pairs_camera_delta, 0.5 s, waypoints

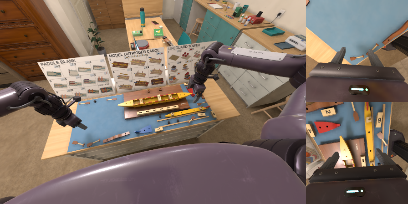R 254 -53 670, -1 55 84, 12 83 -54, 110. L -414 125 582, 0 54 84, 83 47 -30, 68. Base. Camera 684, 0 -54 -84

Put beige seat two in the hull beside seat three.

R: position x=+74 y=-37 z=+77 rotation rx=+0.1 ry=+0.4 rz=+0.5 grip=-42 | L: position x=+1 y=+0 z=+0 grip=+1 | base forward=+0 left=+0 turn_left=+0.0
